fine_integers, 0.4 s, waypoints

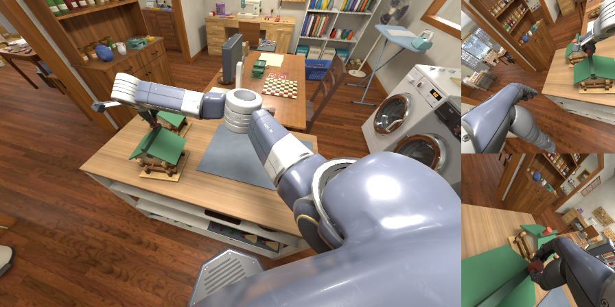R 688 9 238, 6 -7 -100, 99 -11 7, 14, tips 16 33 124, 24 61 125, 6 63 125, -10 43 56, -22 42 51. L 465 307 427, 0 0 -100, -100 0 0, 96, tips 15 12 123, 21 -106 124, 4 -106 125, -13 -107 122, -28 -104 102. Base. Head -28 51. Camera 101 -34 650, 55 -30 -78, -47 -88 0
68808,949,23782,22725,20328,8,1387,1600,3312,12356,2389,6139,12527,602,6258,12490,-1034,4295,5623,-2204,4202,5100,46516,30665,42712,22192,-22191,2,9600,1508,1205,12307,2107,-10567,12423,401,-10621,12530,-1250,-10688,12155,-2811,-10438,10221,0,0,0,-4929,8947

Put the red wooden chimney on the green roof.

68853,953,23049,22724,20333,16,0,1598,4212,12056,2290,5676,12407,595,5717,12263,-1047,4323,5613,-2153,4160,5132,46518,30655,42711,22200,-22194,4,9600,1509,1205,12307,2107,-10567,12423,401,-10621,12530,-1250,-10688,12155,-2811,-10438,10221,-9,11,0,-4908,8934
